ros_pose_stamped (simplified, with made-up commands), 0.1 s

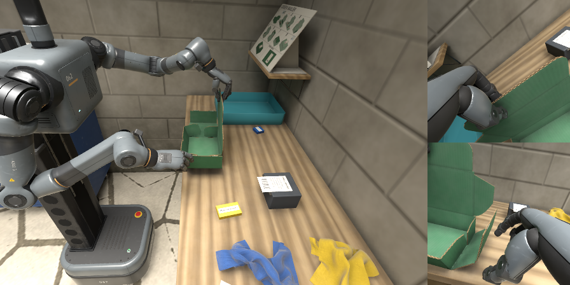R 470 -143 117, 25 49 -84, 97 -11 23, 39, tips 17 8 124, 27 85 125, 6 44 74, -13 40 66. L 632 110 269, 0 -1 -100, -100 1 0, 0, tips 17 -38 123, 24 -50 125, 6 -52 124, -13 -51 121. Base. Camera 532 -743 662, 8 80 -59, 100 -6 5
right_pose: {position: {x: 0.4704, y: -0.1429, z: 0.1173}, orientation: {x: -0.693, y: -0.661, z: -0.271, w: 0.094}}
right_gripper: {position: 0.0394}
right_thumb: {thumb_x: 0.0166, thumb_y: 0.0084, thumb_z: 0.1241}
right_index: {index_x: 0.0270, index_y: 0.0849, index_z: 0.1254}
right_middle: {middle_x: 0.0056, middle_y: 0.0437, middle_z: 0.0744}
right_ring: {ring_x: -0.0131, ring_y: 0.0400, ring_z: 0.0664}
left_pose: {position: {x: 0.6322, y: 0.1102, z: 0.2689}, orientation: {x: 0.704, y: -0.711, z: 0.004, w: 0.005}}
left_gripper: {position: 0.0000}
left_thumb: {thumb_x: 0.0172, thumb_y: -0.0376, thumb_z: 0.1231}
left_index: {index_x: 0.0238, index_y: -0.0505, index_z: 0.1248}
left_middle: {middle_x: 0.0056, middle_y: -0.0516, middle_z: 0.1235}
left_ring: {ring_x: -0.0129, ring_y: -0.0510, ring_z: 0.1210}
base: {forward: 0.0000, left: 0.0000, turn_left: 0.000}

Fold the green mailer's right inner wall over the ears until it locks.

right_pose: {position: {x: 0.4679, y: -0.1343, z: 0.1015}, orientation: {x: -0.707, y: -0.638, z: -0.293, w: 0.083}}
right_gripper: {position: 0.0432}
right_thumb: {thumb_x: 0.0165, thumb_y: 0.0052, thumb_z: 0.1239}
right_index: {index_x: 0.0268, index_y: 0.0867, index_z: 0.1253}
right_middle: {middle_x: 0.0056, middle_y: 0.0437, middle_z: 0.0740}
right_ring: {ring_x: -0.0131, ring_y: 0.0400, ring_z: 0.0660}
left_pose: {position: {x: 0.6324, y: 0.1109, z: 0.2629}, orientation: {x: 0.705, y: -0.709, z: 0.001, w: 0.007}}
left_thumb: {thumb_x: 0.0238, thumb_y: -0.0716, thumb_z: 0.1051}
left_index: {index_x: 0.0218, index_y: -0.0291, index_z: 0.1140}
left_middle: {middle_x: 0.0056, middle_y: -0.0474, middle_z: 0.1216}
left_ring: {ring_x: -0.0119, ring_y: -0.0432, ring_z: 0.1171}
